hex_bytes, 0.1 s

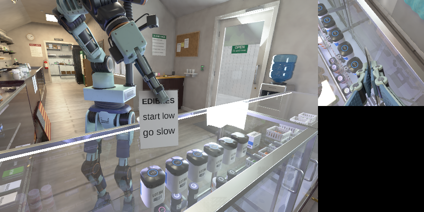R 7 86 406, 55 83 -7, 21 -22 -95, 2. Camera 1235, 1 27 96, 100 -2 0

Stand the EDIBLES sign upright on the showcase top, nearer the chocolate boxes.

6FF8407677FC7F4816FFF
